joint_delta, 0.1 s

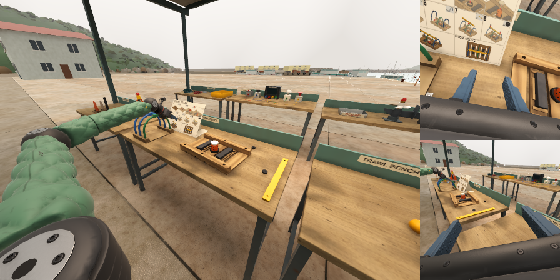R joints -7 63 37 125 -54 52 -50, 581 -455 354, 57 82 -7, 80 -53 26, 110. L joints 92 87 -87 79 -80 44 -13, 785 889 212, 78 -1 -63, -2 -100 0, 48. Torso joints 531. Base. Head 37 26. Camera 130 56 541, 72 53 -45, 60 -80 0

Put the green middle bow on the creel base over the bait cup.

L493499519434559508416500 B500500500
